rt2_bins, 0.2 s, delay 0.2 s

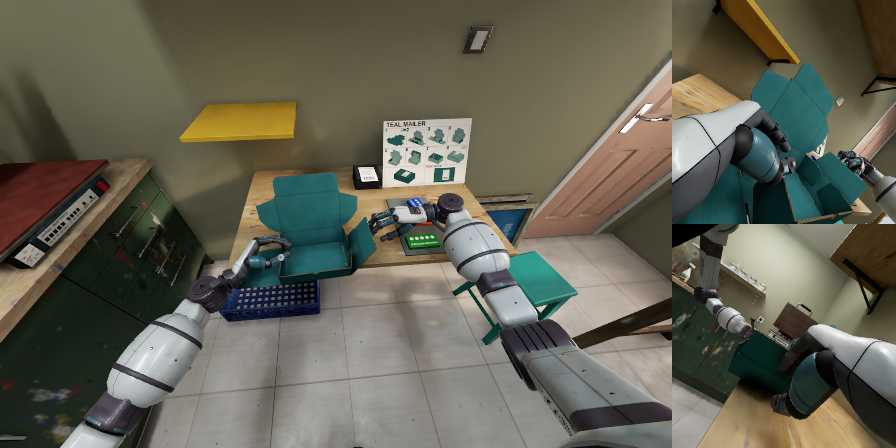R 672 -197 883, -1 69 -73, -2 73 69, 45, tips 21 26 153, 30 91 155, 6 91 154. L 620 127 884, 11 -98 -18, -97 -7 -25, 11, tips 29 -47 151, 30 -79 155, 8 -78 154. Base. Head -4 47. Camera 165 -7 1489, 68 -5 -73, -7 -100 0

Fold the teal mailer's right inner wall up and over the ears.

0 128 128 128 128 128 128 159 128 128 128 128 128 128 128 128 128 126 127 128 128 130 128 255 130 114 122 128 138 124 128 133 126 128 128 128 128 128
